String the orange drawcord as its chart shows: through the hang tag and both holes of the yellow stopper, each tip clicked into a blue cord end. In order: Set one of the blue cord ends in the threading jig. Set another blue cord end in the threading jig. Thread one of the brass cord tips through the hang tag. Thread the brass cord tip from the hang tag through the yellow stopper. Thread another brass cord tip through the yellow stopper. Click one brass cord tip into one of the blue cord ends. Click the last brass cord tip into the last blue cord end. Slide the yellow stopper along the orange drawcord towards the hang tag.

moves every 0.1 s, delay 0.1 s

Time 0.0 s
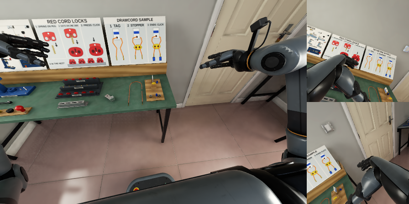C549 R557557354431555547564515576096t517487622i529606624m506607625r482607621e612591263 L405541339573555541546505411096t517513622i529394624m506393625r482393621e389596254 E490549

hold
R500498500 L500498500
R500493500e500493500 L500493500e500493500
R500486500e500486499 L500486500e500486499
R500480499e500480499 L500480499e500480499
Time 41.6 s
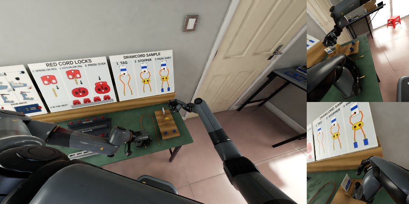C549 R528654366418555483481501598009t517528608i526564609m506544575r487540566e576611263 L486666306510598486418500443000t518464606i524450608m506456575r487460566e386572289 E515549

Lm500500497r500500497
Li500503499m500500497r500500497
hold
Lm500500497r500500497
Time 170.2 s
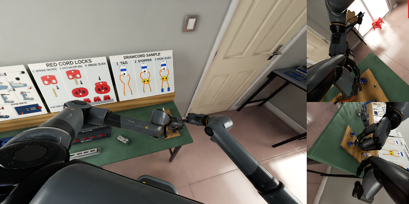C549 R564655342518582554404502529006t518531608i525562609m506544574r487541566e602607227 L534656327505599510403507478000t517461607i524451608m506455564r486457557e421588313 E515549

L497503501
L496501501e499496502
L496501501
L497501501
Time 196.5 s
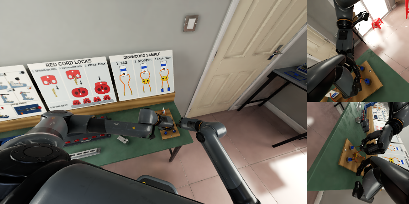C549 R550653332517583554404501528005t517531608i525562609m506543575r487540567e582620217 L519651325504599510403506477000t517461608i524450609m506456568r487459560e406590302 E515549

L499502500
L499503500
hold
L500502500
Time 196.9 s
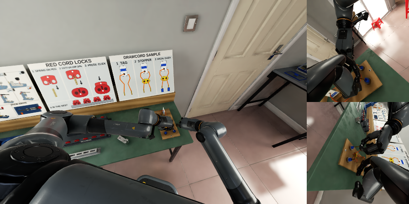C549 R550653332517583554404501528005t517531608i525562609m506543575r487540567e582620217 L518652325504599510403506477000t517461608i524450609m506456568r487459560e406590301 E515549

L500502500
L500502500
L500502500
L501502499
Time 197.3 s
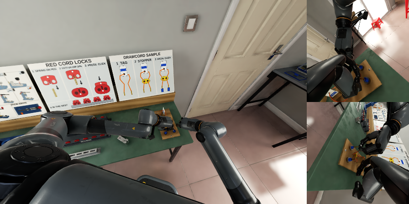C549 R550653332517583554404501528005t517531608i525562609m506543575r487540567e582620217 L519653325504599510403506477000t517461608i524450609m506456568r487459560e406590301 E515549

L501502499
L500502499
L500502498
Li500504498m500500499
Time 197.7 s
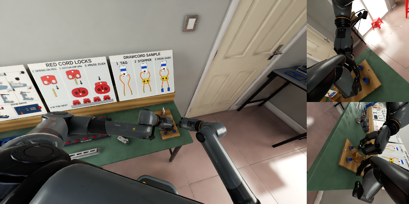C549 R550653332517583554404501528005t517531608i525562609m506543575r487540567e582620217 L519654324504599510403506477000t516461608i524450608m506456568r487459560e406591301 E515549

L501502498t502495498r500500499
L501502498t502494497i500505497m500499498r500499498
Lm500499498
Lt502493497i500506497m500499498r500499498
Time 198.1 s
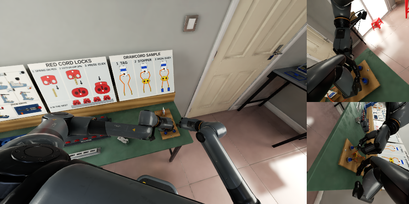C549 R550653332517583554404501528005t517531608i525562609m506543575r487540567e582620217 L519654324504599510403507477000t517461608i524450608m506456566r487458559e406591301 E515549

Lm500500498
Lm500500498
Lr500500499
hold
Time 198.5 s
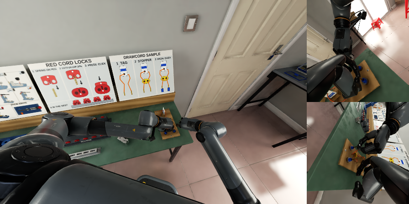C549 R550653332517583554404501528005t517531608i525562609m506543575r487540567e582620217 L519654324504599510403507477000t517461608i524450608m506455564r486457557e406591301 E515549

hold
hold
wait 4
Lt502491496i500507496
L500502501t502488493i499510493
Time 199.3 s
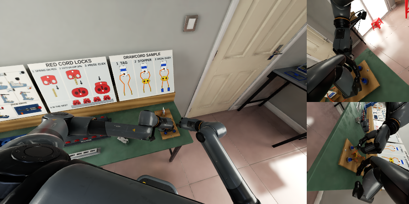C549 R550653332517583554404501528005t517531608i525562609m506543575r487540567e582620217 L519654324504599510403507477000t517461608i524450609m506455563r486457557e406591301 E515549

L500504501
L500506500
L500508500
L499509500t503488494i499510494
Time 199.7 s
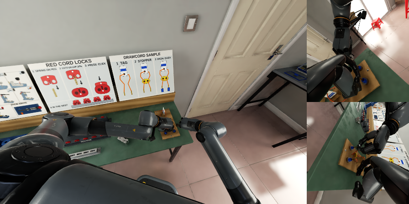C549 R550653333517582554404501528005t517531608i525562609m506543575r487540567e582620217 L519655324505599510403507478000t516461607i524451608m506455563r486457557e407592301 E515549

L498510500
L498510501
hold
L497506501500500501500
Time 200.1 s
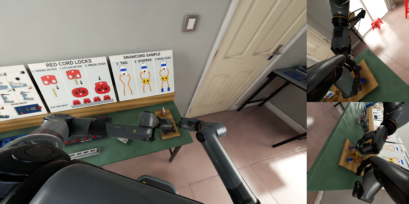C549 R550653333517582554404501528005t517531608i525562609m506543575r487540567e582620217 L520656324505599510403507478000t516461607i524451608m506455563r486457557e407593300 E515549

L497503501
L497501501
L497501501
L497501501
